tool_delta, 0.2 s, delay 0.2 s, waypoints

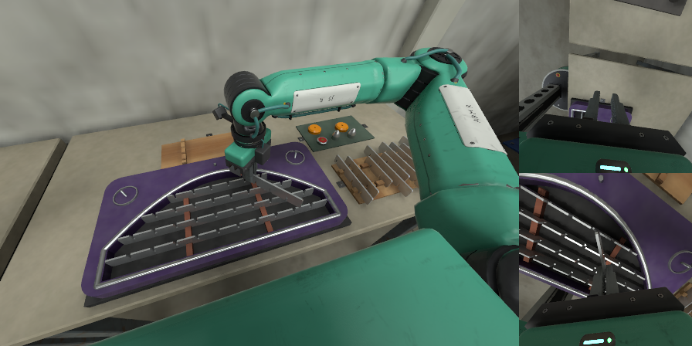R -22 381 308, 0 100 -1, 54 1 84, 3. L -565 240 127, 0 100 0, -29 0 96, 22. Base. Head -17 50. Camera 1346, 0 77 64, 100 0 0

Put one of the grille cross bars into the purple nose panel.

R520482500500500520497 L499500500500501501500 B500500500
